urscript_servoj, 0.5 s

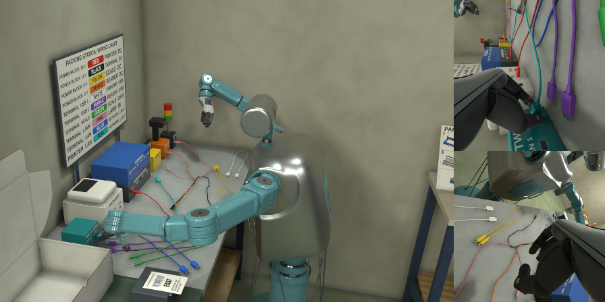R joints 120 67 -75 74 -49 113 82, 490 -397 198, 23 12 -96, -50 87 -1, 12, tips 18 28 107, 17 66 108, 7 44 74. L joints 112 67 -105 77 146 -46 -124, 660 370 39, 68 -8 -73, 6 100 -5, 3, tips 17 -33 124, 17 -59 126, 6 -45 64. Torso joints 145. Base. Camera -11 1639 974, 17 -90 -40, -98 -20 4
servoj([2.1025, 1.1635, -1.3066, 1.2883, -0.8592, 1.9799, 1.4241]) # right
rq_move(222) # right
set_thumb([0.018, 0.028, 0.107]) # right
set_index([0.017, 0.066, 0.108]) # right
set_middle([0.007, 0.044, 0.074]) # right
servoj([1.9628, 1.1644, -1.8330, 1.3396, 2.5565, -0.8105, -2.1577]) # left
rq_move(246) # left
set_thumb([0.017, -0.033, 0.124]) # left
set_index([0.017, -0.059, 0.126]) # left
set_middle([0.006, -0.045, 0.064]) # left
set_torso([0.145])
set_base([0.000, 0.000, 0.0000])

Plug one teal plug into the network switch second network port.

servoj([2.1013, 1.1583, -1.3079, 1.2814, -0.8613, 1.9803, 1.4217]) # right
rq_move(221) # right
set_index([0.017, 0.067, 0.107]) # right
servoj([1.9123, 1.0820, -1.7844, 1.1706, 2.6183, -0.9361, -2.2710]) # left
rq_move(255) # left
set_thumb([0.021, -0.070, 0.105]) # left
set_index([0.024, -0.020, 0.103]) # left
set_middle([0.006, -0.045, 0.063]) # left
